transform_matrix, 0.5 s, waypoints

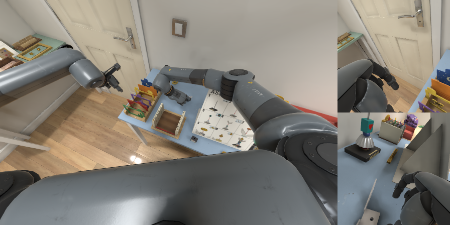R 539 -139 61, 26 -15 -95, -53 -85 -1, 30, tips 17 14 109, 27 78 110, 6 44 75, -13 40 67. L 547 209 231, 11 -26 -96, -85 -52 4, 26, tips 17 -17 123, 26 -75 125, 6 -43 75, -13 -40 66. Base. Head -7 61. Camera 115 -8 681, 48 -6 -88, -12 -99 0
right matrix: 0.806 -0.534 0.255 0.539 -0.512 -0.845 -0.154 -0.139 0.298 -0.006 -0.955 0.061; gripper: 0.030; thumb: 0.017 0.014 0.109; index: 0.027 0.078 0.110; middle: 0.006 0.044 0.075; ring: -0.013 0.040 0.067
left matrix: 0.507 -0.855 0.112 0.547 -0.815 -0.518 -0.259 0.209 0.280 0.040 -0.959 0.231; gripper: 0.026; thumb: 0.017 -0.017 0.123; index: 0.026 -0.075 0.125; middle: 0.006 -0.043 0.075; ring: -0.013 -0.040 0.066
base: 0.000 0.000 0.000
head: -0.118 1.068

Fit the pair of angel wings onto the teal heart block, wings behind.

right matrix: 0.798 -0.544 0.259 0.566 -0.520 -0.839 -0.159 -0.150 0.304 -0.008 -0.953 -0.001
left matrix: 0.507 -0.855 0.112 0.547 -0.815 -0.518 -0.259 0.209 0.279 0.040 -0.959 0.231; thumb: 0.016 -0.017 0.123; middle: 0.006 -0.044 0.074; ring: -0.013 -0.041 0.066
base: 0.000 0.000 0.001
